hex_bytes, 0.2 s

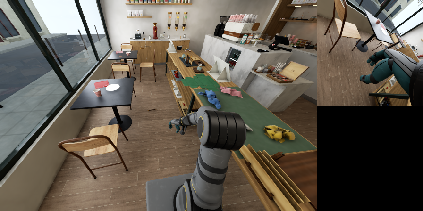R 108 616 448, 0 100 0, -69 0 73, 41, tips 13 12 104, 20 66 105, 5 67 105. Base. Head -9 41. Camera 1571, 0 66 75, 100 0 0

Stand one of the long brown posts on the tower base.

8008008008008008007BE800800800800800800800800800889800800800800
